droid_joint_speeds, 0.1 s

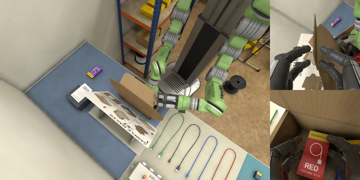R joints -27 9 35 67 26 -84 112, 641 94 852, 57 31 -76, 48 -88 0, 50, tips 18 -34 146, 18 33 146, -18 33 147, -18 -33 146. L joints 20 6 51 68 102 -105 12, 643 156 1075, 55 -79 -27, -57 -12 -82, 19, tips 18 18 147, 18 -17 146, -18 -18 147, -18 17 147. Torso joints 643. Base. Camera 909 271 1763, -28 -30 -91, -76 65 2

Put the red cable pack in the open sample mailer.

[0.00, 0.00, 0.00, 0.00, 0.00, 0.00, 0.00, 0.37, 0.000, -0.040, 0.000, 0.000, 0.037, 0.000, 0.000, 0.055, 0.025, 0.000, -0.056, 0.029, 0.13, 0.07, 0.24, -0.19, 0.04, -0.44, 0.78, 0.75, 0.000, 0.000, 0.000, 0.000, 0.000, 0.000, 0.000, 0.000, 0.000, 0.000, 0.000, 0.000, 0.000, 0.000, 0.000, 0.00]
